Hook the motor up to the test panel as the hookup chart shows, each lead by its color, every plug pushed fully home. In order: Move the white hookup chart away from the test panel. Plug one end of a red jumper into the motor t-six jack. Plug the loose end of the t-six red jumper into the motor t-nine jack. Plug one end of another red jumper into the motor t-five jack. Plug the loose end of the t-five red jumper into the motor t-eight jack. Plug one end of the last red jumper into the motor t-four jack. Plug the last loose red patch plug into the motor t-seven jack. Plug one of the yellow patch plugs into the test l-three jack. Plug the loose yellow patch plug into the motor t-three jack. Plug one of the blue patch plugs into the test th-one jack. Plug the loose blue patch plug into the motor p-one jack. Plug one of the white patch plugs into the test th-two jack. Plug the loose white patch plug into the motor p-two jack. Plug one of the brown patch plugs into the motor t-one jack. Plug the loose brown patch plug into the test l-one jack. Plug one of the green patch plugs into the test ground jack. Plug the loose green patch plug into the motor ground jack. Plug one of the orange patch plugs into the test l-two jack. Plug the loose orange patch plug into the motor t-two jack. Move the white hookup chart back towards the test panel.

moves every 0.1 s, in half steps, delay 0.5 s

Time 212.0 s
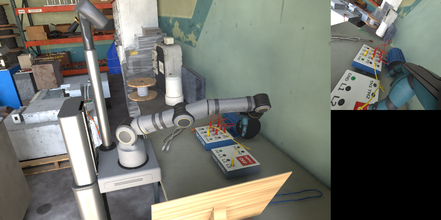C524 R586641487483599503516500599048t513498604i512581604m506536562e516608465

B501439500
B501445500
B500456501
B500469501
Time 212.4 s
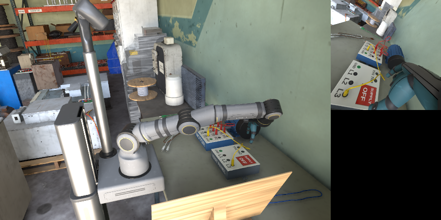C524 R591641466483599503516500599048t513498604i512581604m506536562e521608446

B500485500
hold
hold
hold
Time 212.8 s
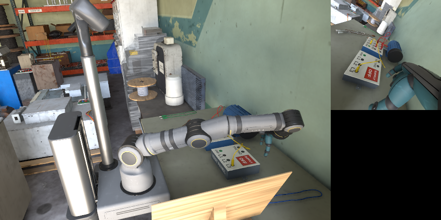C524 R596641444483598503516500599048t513498604i512581604m506536562e526608424

hold
hold
hold
R500514500
